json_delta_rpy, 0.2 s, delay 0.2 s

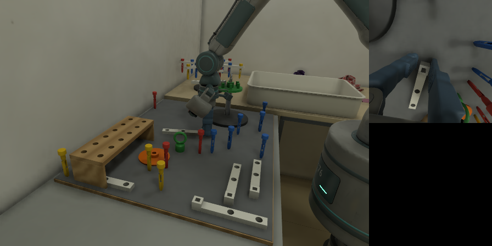R 532 -120 30, -3 2 -100, -11 99 2, 29. Base. Camera 485 648 409, 15 -90 -41, -98 -18 3

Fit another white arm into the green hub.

{"arm": {"position": {"x": 23.5, "y": 3.6, "z": 16.0}, "rotation": {"roll": 2.8, "pitch": 0.0, "yaw": 0.1}}}
